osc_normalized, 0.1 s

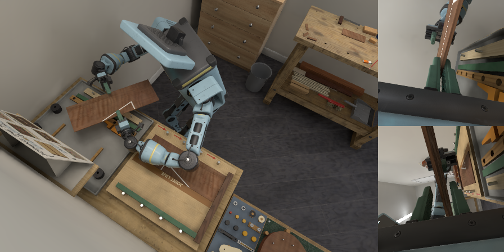R 486 -74 173, 0 100 0, 0 0 -100, 31. L 485 66 171, 0 -100 0, 0 0 -100, 5. Base. Camera 527 778 1267, -29 -38 -88, -88 47 9

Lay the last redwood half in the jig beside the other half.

[-0.002, -0.045, 0.000, 0.000, 0.000, 0.000, 0.45, 0.000, 0.000, 0.000, 0.000, 0.000, 0.000, 0.99, 0.000, 0.000, 0.000]
